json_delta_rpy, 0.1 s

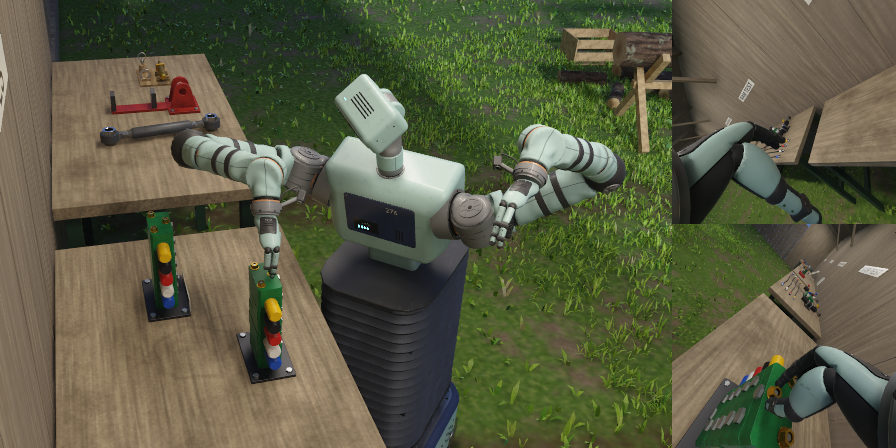R 520 -84 232, 1 -1 -100, 85 52 0, 9, tips 13 24 105, 14 53 106, 6 38 58. L 421 363 400, 33 0 -94, -94 0 -33, 81, tips 13 11 103, 20 -88 105, 5 -90 105. Base. Camera 1702 627 1157, -78 -37 -51, -45 89 4

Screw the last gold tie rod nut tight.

{"right": {"position": {"x": 0.4, "y": -0.3, "z": -0.5}, "grip": 0.05, "thumb": {"thumb_x": -2.0, "thumb_y": 1.9, "thumb_z": 0.0}, "index": {"index_x": 2.5, "index_y": -1.9, "index_z": 0.1}}}
